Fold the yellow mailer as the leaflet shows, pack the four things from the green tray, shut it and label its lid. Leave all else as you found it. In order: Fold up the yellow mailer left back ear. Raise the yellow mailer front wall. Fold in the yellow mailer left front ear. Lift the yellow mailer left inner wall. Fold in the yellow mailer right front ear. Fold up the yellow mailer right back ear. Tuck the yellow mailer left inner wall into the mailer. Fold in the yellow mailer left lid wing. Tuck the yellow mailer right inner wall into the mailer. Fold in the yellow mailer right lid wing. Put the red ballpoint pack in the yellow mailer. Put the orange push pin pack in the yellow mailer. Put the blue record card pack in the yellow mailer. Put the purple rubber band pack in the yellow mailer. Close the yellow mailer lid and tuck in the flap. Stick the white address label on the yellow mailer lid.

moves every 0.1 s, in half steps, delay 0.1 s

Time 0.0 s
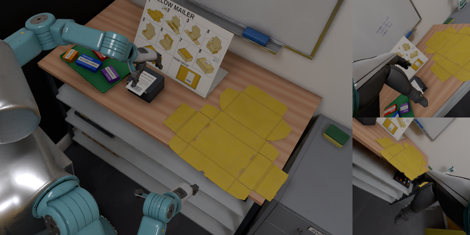C557 R511779351500600500570500572096t515488623i521606624m504606625e471753268 L482733445500600500430500428096t515512623i521394624m504394625e402703461

hold
B500497501
B502490503
B504480506
B506469509
B507460511
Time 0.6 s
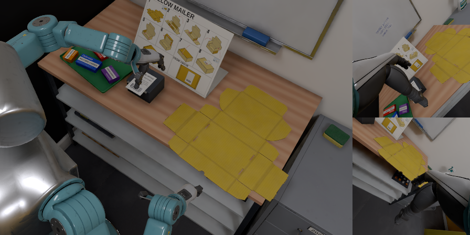C557 R516779349500600500569500573096t515488623i521606624m504606625e476753266 L486733443500600500431500427096t515512623i521394624m504394625e404703458

B508453513
B510447515
B511441517
B512438518
B512436518
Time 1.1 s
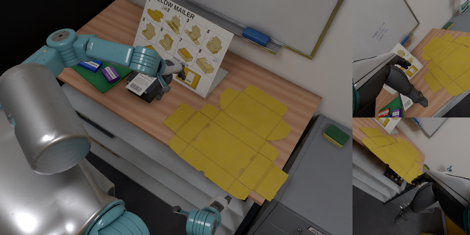C557 R541779340500600500564500577096t515488623i521606624m504606625e503753256 L505733432500600500436500423096t515512623i521394624m504394625e421703444

B512436519
B512437519
B511440517
B510445516
B509451514
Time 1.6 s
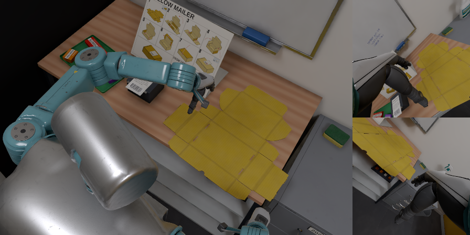C557 R571779331500600500559500581096t515488623i521606624m504606625e540753244 L529733420500600500441500419096t515512623i521394624m504394625e445703426

B508457512
B506465510
B505475508
B503485505
B501494502
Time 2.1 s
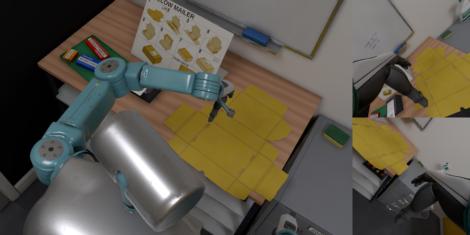C557 R589779327500600500555500583096t515488623i521606624m504606625e564753238 L543733415500600500445500417096t515512623i521394624m504394625e461703415

hold
hold
R504498524500486493500t500505501i500495501m500494500 L494514510496496495500 B500499500
R510498549500472488500t500511501i500489501m500489500 L489528521490492489500
R512496560500466486500t500511501i500487501m500488500 L486534527489492488500
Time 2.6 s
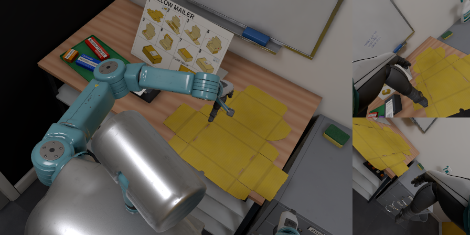C557 R589779330503600500549498587096t515491624i521602625m504603625e566753239 L542735416502600498446500416096t515512623i521394624m504394625e460704415

R511496559500466486500t500512500i500489500m500488500 L484534525489492488500
R509496557500466486500t500512500i500489500m500488500 L485532524489492488500
R512496557500466486500t500512500i500489500m500488500 L487532525487490487500
R512496557501466484500t500512500i500489500m500488500 L486534527488490485500
R509496557502466485500t500510500i500495500m500497500 L484534525490492486500
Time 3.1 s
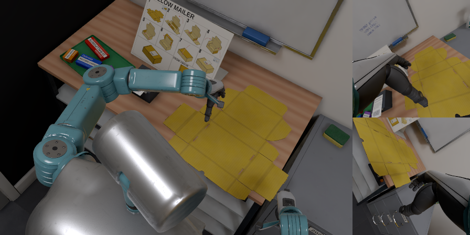C557 R593778346517599502519495598057t515510624i521582626m504583625e578752251 L539744422515598487453495412096t515512623i521394624m504394625e450712417

R510496556501468487500t500499500m500499500 L484532525489492488500
R513496555500468486500t500501500i500498500m500498500 L485532524489490488500
R512498557500466486500t501511498i500491498m500494499 L487534525489490488500
R509498557500466486500t500501500i500498500m500498500 L485534524490492486500
R510496556500466486500t500499500 L485534524490492486500
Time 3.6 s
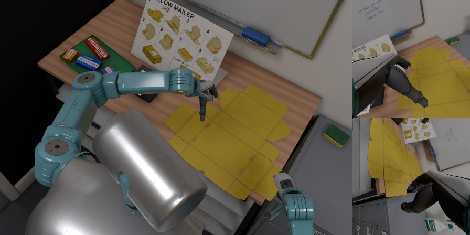C557 R596777362528595509487495599039t516521624i521573625m504576625e586750263 L535753429527594479460491409096t515512623i521394624m504394625e441720417

R510496556502466485500 L484534525489490488500e467516496
R513496555502466485500 L486534527489490488500
R513496555500468486500i500501500 L485534524489492488500
R510496556500468486500 L485534524489492488500
R510498556500466486500 L485534524490492486500
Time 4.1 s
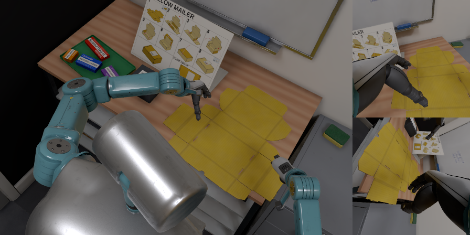C557 R600776377537591519456499590044t515517624i521576626m504577625e590747277 L532761435540587472466486407096t515512623i521394624m504394625e432725415

R513498555500466486500 L484532525490490486500
R513496555501466484500 L485532524489490488500
R513496555501466484500 L485534524489490488500
R512496552500468486500 L486532522489492488500
R506498532501480491500 L492520514494496491500
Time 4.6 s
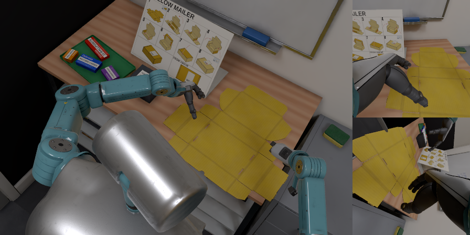C557 R603775393541585532431507572045t515517624i521577626m504577625e592743292 L528770442552579467472479406096t515512623i521394624m504394625e426730413

R501500510 L499508506
hold
hold
R500502500
R500512500e499514502 L501512498e503526495
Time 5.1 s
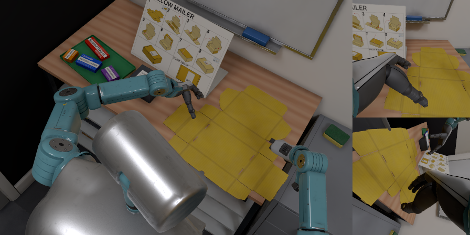C557 R604775396542584534427509568045t515517624i521577626m504577625e592741296 L528772443555577466473478406096t515512623i521394624m504394625e425732412

R500530500499500502500e501532503 L501528498499500502500e507560488
R500546500e506544501 L500546500e510582485
R502554501e507546500 L501554503e511586483
R500550500e508544498 L500550500e510580485
R500542500e510542499 L500542500e508574486
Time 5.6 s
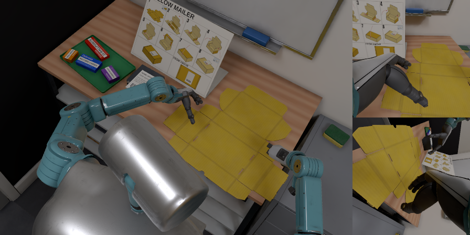C557 R604786396541585534427508567045t515517624i521577626m504577625e593750296 L528783443554577466473478406096t515512623i521394624m504394625e427747409

R500536500e512540500 L500536500e509570489
R500524500e514538500 L500524500e510566492
R501506498e511520497 L501506498501500498500e511546490
R501496498501500498500 Le507518493
hold
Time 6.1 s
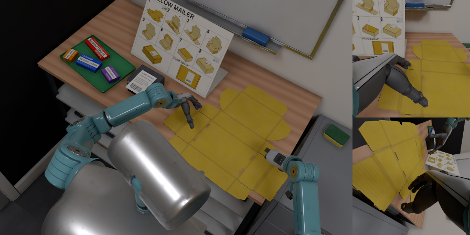C557 R604792396541584534427509568045t515517624i521577626m504577625e596760296 L528789443555577466473478406096t515512623i521394624m504394625e430765406

hold
hold
R519518507 L503518518
R538534512 L507534538
R545542514499502502500 L510540544
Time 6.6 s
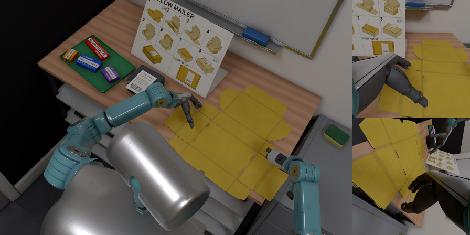C557 R608795397542584534427509568045t515517624i521577626m504577625e595759297 L528792447555577466473478406096t515512623i521394624m504394625e432765406

R542540512 L510538541499500502500
R526534507 L504534528
R515528502 L503528514
R503522499 L501524503
R496518500 L499518497
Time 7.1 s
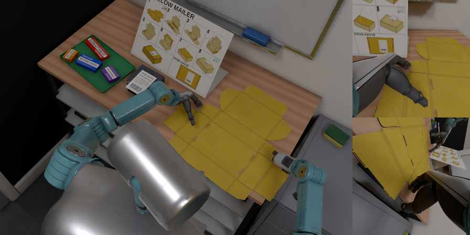C557 R614803399541585534427508568045t515517624i521577626m504577625e594760300 L530800453554577466473477407096t515512623i521394624m504394625e436764406

R488510497 L499510487
R483506494498498499500 L495508478500498500500
R482506498498494499500 L482506472497494501500
R484506507497490501500i501502500 L469506471497488501500
R484506514497486501500 L464506471497486501500m498502501
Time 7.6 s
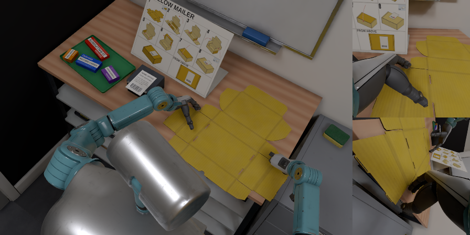C557 R611804399541584535426509566043t515517624i520574625m504577625e593761299 L528801449556577468476479405096t515512623i521394624m506392625e433767404

R486504515500486500500i501504500 L465506473497486501500m497503501
R490504508500490500500i501506501 L476504482
R495504504
Ri501505501 Lm496502500
Ri501505501
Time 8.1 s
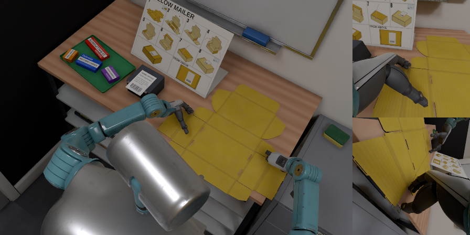C557 R609804401538584539420508560044t515517624i521575625m504577625e593760302 L522801444558576473483479404096t515512623i521394624m505394625e425770400

B499500500
Ri502506500 B490500499
R498506499 B476500498
L495506492 B465499497
Lm497503501 B464499497
B473499498
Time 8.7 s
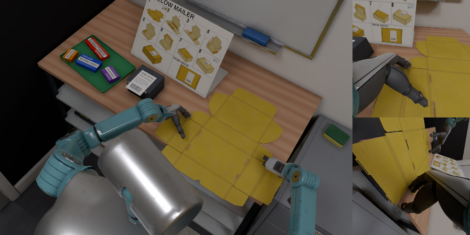C557 R604804393538584538421508561046t515517624i521579625m504577625e588760294 L518801437558577473482479404096t515512623i521394624m504393625e421770392

Ri501501501
hold
Ri501500501 Lm499503502
Ri500501500
Ri500501500 Lm499499501
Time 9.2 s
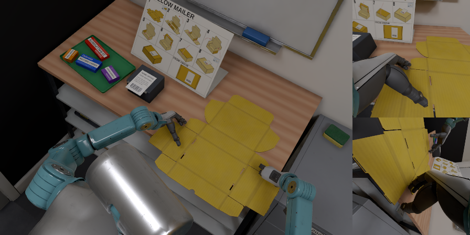C557 R601804386538584539421508561045t515517624i522578626m504577625e584760288 L514801431558577473482479404096t515512623i521394624m503397625e417770387

Lm499498500
Ri500499500
Lm499497500
Lm500497500
hold
R502502501500500500500i500499500 L502502501500500500500m499497499
R501486498 L502486504
R500462493497502501500i500498500 L504464505497502501500
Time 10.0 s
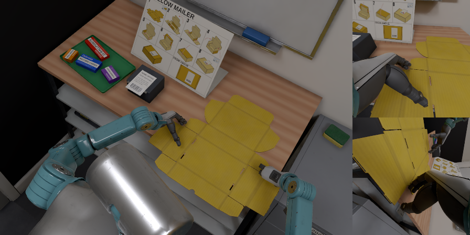C557 R601804386537584539421507560045t515517624i521578625m504577625e584761288 L515801431558577473482480404096t515512623i521394624m504394626e417770387

R471454486495502504500i500499500 L507460516492502495500m501500500
R427472481492500509500 L511476531488498485500m501501500
R400488480490498513500 L517490541486494477500
R394490481492498514500 L519494545485494474500
R395490479493496515500 L519496545485492474500
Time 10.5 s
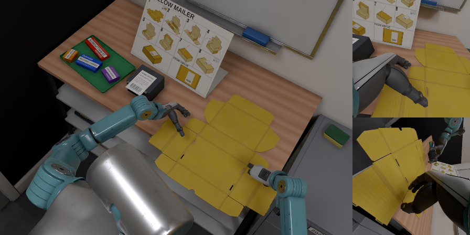C557 R585796382532589533420506560044t515517624i521577625m504577625e585761284 L518794438567567467481473406096t515512623i521394624m504393625e420768389

R395490479493496515500 L519496545486492473500
R394492481490496515500 L519496545486492473500
R394496485489496514500 L517498544485492474500
R394506493488498511500 L519498545485492474500
R392514499489500510500 L519498545485492474500
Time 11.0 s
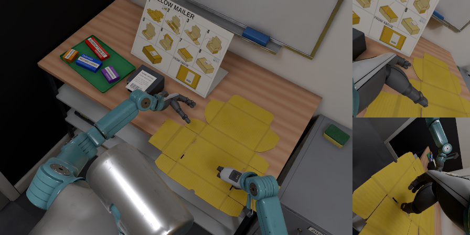C557 R555795377519594527418500557044t515517624i521577625m504577625e581765285 L524792450583543465479465409096t515512623i521394624m504393625e428767391

R392516503489500510500 L519498545485492474500
R394518504489500510500 L520498543485492474500
R417524505491500506500 L518502535488494478500
R451534503495500504500 L512510519493496489500
R481538500 L508516505498498496500
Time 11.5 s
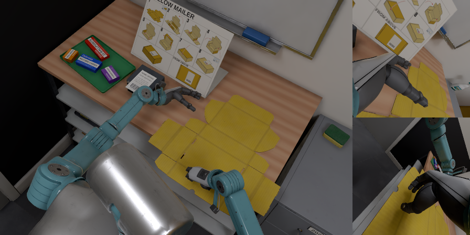C557 R530800377513598518418500558044t515517624i521577625m504577625e571771293 L529790461592519466476458412096t515512623i521394624m504393625e442762393

R496534500 L506518499
R500528500 L507518497
R500524500 L505518496
R500522500 L505518496
R500522500 L504518498
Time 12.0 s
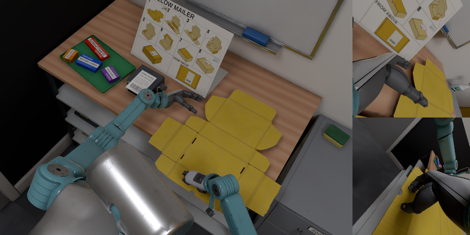C557 R528808377512598517418500558044t515517624i521577625m504577625e568774292 L531795460592518466476458412096t515512623i521394624m504393625e446761393

R500516500 L503512499
hold
Rm500499500 L500502500
hold
hold
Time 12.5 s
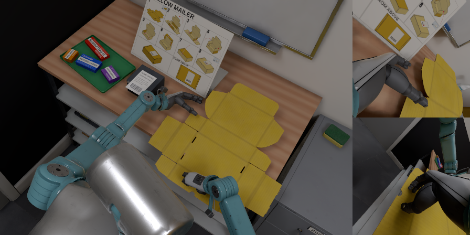C557 R528811377512598518418499558044t515517624i521577625m504577625e567775291 L531797460592518466476458412096t515512623i521394624m504393625e448760393

L511500493
L526500481
L538500474
L540500471
L539500472
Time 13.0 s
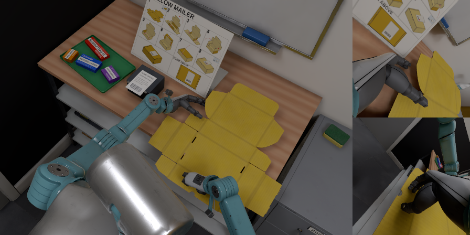C557 R528811377512598518418500558044t515517624i521577625m504577625e567775291 L537797456592518466476458412096t515512623i521394624m504393625e449762391

L539502472
L529500480
L513500491
hold
L500500500
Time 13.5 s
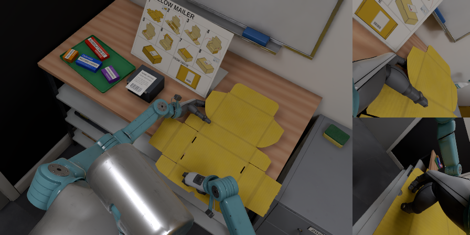C557 R528811377512598518418500558044t515517624i521577625m504577625e567775291 L544797451592518466476458412096t515512623i521394624m504393625e452764388

Rt500499500i500501500m500501500
R500494500t500494500i500506500m500507500
R500484500t500488500i500512500m500515500 L500502500
R500476500t500486500i500513500m500519499
R500474500i500509500m500510500
R512466507m500502500 L501500498
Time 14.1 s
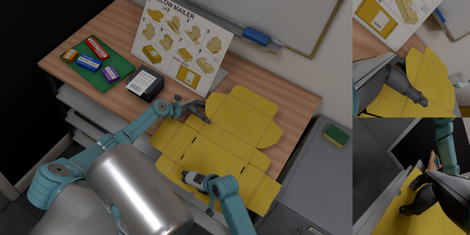C557 R528808377512598517418500558067t515507624i521588626m504591625e568774292 L544797451592518466476458412096t515512623i521394624m504393625e452764388

R527454521504498498500
R545458538508498495500m500498500
R564470552513500494500 L502502501
R578478560516500493500
R581482563514500492500
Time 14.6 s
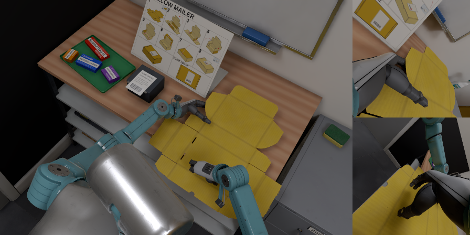C557 R537798385514596523418499557075t515501624i521592626m504592625e572769297 L544798451592518466476458412096t515512623i521394624m504393625e452764388

R574500563511500493500
R564526564 L501502498
R542544545 L501502498
R518548521
R502542501
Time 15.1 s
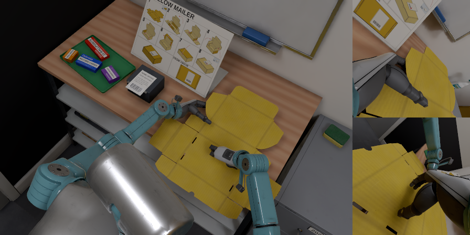C557 R556801401518594530418497557075t515501624i521592626m504592625e573763305 L545798451592518466476458412096t515512623i521394624m504393625e453764388

R495534492 L500500500
R494528491 L502500501
Rt502501501 Li501500500
Rt503502501
Rt504502501i503502500
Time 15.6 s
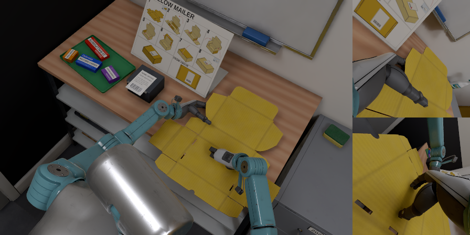C557 R556805401518593532418497557076t512500624i519590625m504592625e571765304 L544798450592518466476458412096t515512623i521394624m504393625e453764388

Rt505503500
L513496494
Rt506503501i504503500 L529492480
Rt506503501 L533482473503504499500
Rt507504501i505503500 L524472473506508499500i501502501
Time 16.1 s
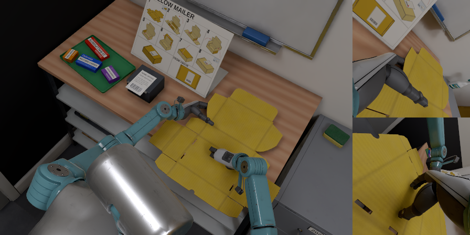C557 R556805401519593532418497557076t513501624i519591625m504592625e571765304 L548796447592518466476459412096t515512623i521392623m504393625e453765387

L509462475510512499500e476508504
R495524492t507505501 L496456476514516500500i501505502
Ri505503500 L481448474518520497500i501507503
Rt506506501 L467444465524526496500i501508503
L457452456526530495500i501508503
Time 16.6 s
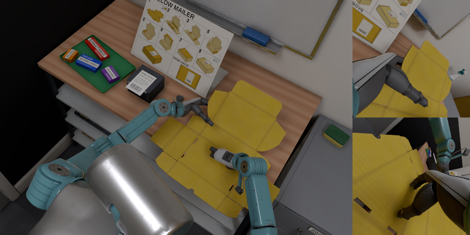C557 R556805401519593532418497557077t514500624i521592625m504592625e571765304 L545786442588521458465470411096t515512623i521391623m504393625e446767387

Rt507506501 L449466449526530495500
Rt507507501i504501500 L445482444526530493500i501507502
L444494442524532492500
L445508440521528492500
L445518437518522494500
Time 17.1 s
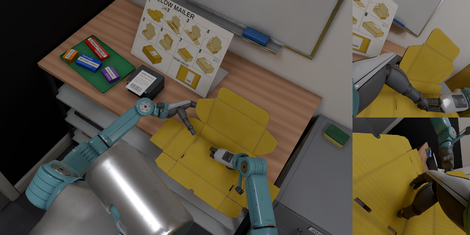C557 R556805401519593532418497557077t514500624i522593625m504592625e571765304 L531779428577529443442493419096t515512623i523396625m504393625e431772385

Rt507508500 L456520446511516497500i499503501
Ri503500500 L471516463
L494506494i498502500
L517496525i498501500
Rt508508501i503499501 L539488548492494502500i498500499m500501500
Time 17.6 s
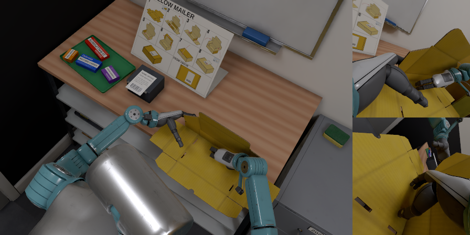C557 R556805401519593532418497557077t514501624i522593625m504592625e571765304 L523782419572531438435500424096t515512623i522397625m504393625e421776379

Ri503498501 L551486558485484505500i499502500
Rt508509501 L556490558479476508500i499504501
L557498557476472508500i500505502
L558512555474470507500i500505502
L559524553475470506500i500505501
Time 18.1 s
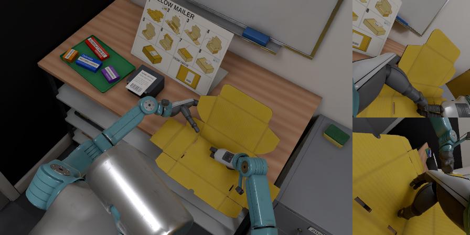C557 R556805401519593532418497557076t515501624i522593625m504592625e571765304 L537780434581526447449484415096t515512623i520401626m504394625e434771386

Ri502498500 L521528553481476507500i500502500
Rt508510501 L461528556489486510500i501499500
Ri502497500 L419528558494494510500i501493499
Ri502497501 L410528557495496511500i501492498
Ri502497501 L434520541496498510500i500493498
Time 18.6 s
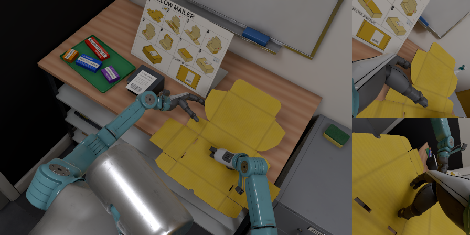C557 R556805401519593532418497557076t515501624i521593625m504592625e571765304 L529788449585527455464468412096t515512623i521398625m504394625e436766391

L471508520
Rt509510501
Ri502496500
Rt509511501 L502502501
Ri502496501
hold
